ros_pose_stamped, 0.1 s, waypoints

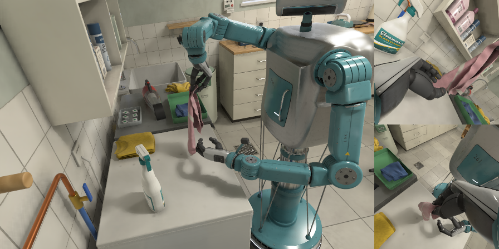R 468 -25 1188, 49 -15 -86, -85 -28 -44, 0, tips 9 42 123, 21 42 123, 5 52 128. L 446 64 982, 10 -99 -3, -99 -10 0, 26, tips 15 -26 124, 21 -67 126, 4 -68 125. Base. Camera 562 820 1555, -5 -84 -53, -99 12 -10
right_pose: {position: {x: 0.4684, y: -0.0252, z: 1.1885}, orientation: {x: -0.761, y: 0.591, z: -0.248, w: 0.096}}
right_gripper: {position: 0.0000}
right_thumb: {thumb_x: 0.0087, thumb_y: 0.0421, thumb_z: 0.1232}
right_index: {index_x: 0.0207, index_y: 0.0424, index_z: 0.1228}
right_middle: {middle_x: 0.0045, middle_y: 0.0520, middle_z: 0.1280}
left_pose: {position: {x: 0.4465, y: 0.0641, z: 0.9820}, orientation: {x: 0.531, y: -0.482, z: 0.518, w: 0.466}}
left_gripper: {position: 0.0261}
left_thumb: {thumb_x: 0.0152, thumb_y: -0.0264, thumb_z: 0.1241}
left_index: {index_x: 0.0212, index_y: -0.0673, index_z: 0.1257}
left_middle: {middle_x: 0.0041, middle_y: -0.0676, middle_z: 0.1253}
base: {forward: 0.0000, left: 0.0000, turn_left: 0.000}

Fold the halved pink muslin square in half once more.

right_pose: {position: {x: 0.4684, y: -0.0253, z: 1.1885}, orientation: {x: -0.761, y: 0.591, z: -0.248, w: 0.096}}
right_thumb: {thumb_x: 0.0193, thumb_y: 0.0725, thumb_z: 0.1082}
right_index: {index_x: 0.0181, index_y: 0.0259, index_z: 0.1132}
right_middle: {middle_x: 0.0051, middle_y: 0.0351, middle_z: 0.1182}
left_pose: {position: {x: 0.4454, y: 0.0589, z: 0.9804}, orientation: {x: 0.553, y: -0.445, z: 0.548, w: 0.443}}
left_gripper: {position: 0.0258}
left_thumb: {thumb_x: 0.0153, thumb_y: -0.0262, thumb_z: 0.1240}
left_index: {index_x: 0.0212, index_y: -0.0675, index_z: 0.1252}
left_middle: {middle_x: 0.0041, middle_y: -0.0671, middle_z: 0.1251}
base: {forward: 0.0000, left: -0.0003, turn_left: 0.000}
